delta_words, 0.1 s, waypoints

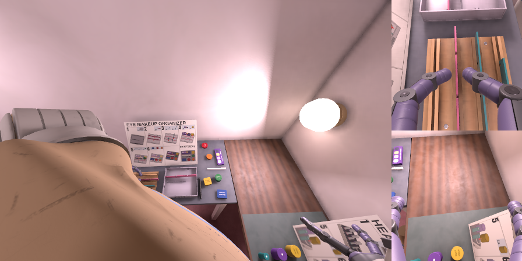R 417 493 50, 10 64 76, 99 0 -13, 126, tips 0 -74 146, 0 74 147. L -322 730 299, 67 74 2, 3 0 -100, 13, tips 0 15 146, 0 -14 146. Base. Head 42 48. Camera 793, 0 74 67, 100 0 0

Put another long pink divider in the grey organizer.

R right 0 tipaway 0t500500500i500500500 L down 27 tipaway 0 open 1t500501500i500500500 B500500500 E496500
